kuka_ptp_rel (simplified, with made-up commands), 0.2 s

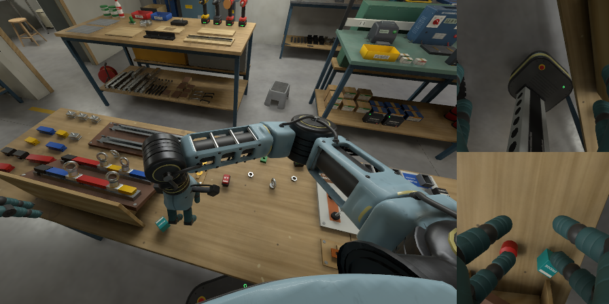R joints 74 12 -82 110 -103 100 116, 333 34 989, 0 -2 -100, -94 35 0, 33, tips 19 -25 131, 19 24 131, -19 24 131, -19 -24 131. L joints 132 99 -116 126 -86 106 -19, 336 399 1083, 0 0 -100, 68 -73 0, 112, tips 19 66 131, 19 -66 131, -19 -66 131, -19 66 131. Torso joints 752. Base. Head -16 50. Camera 127 -19 1448, 61 -18 -77, -28 -96 0

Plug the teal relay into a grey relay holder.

R: PTP_REL {A1 0.64, A2 -9.26, A3 -1.40, A4 -10.71, A5 -0.84, A6 -1.45, A7 -4.14}
R: GRIP(33.3)
L: PTP_REL {A1 0.02, A2 -0.08, A3 0.01, A4 0.10, A5 0.06, A6 0.01, A7 0.18}
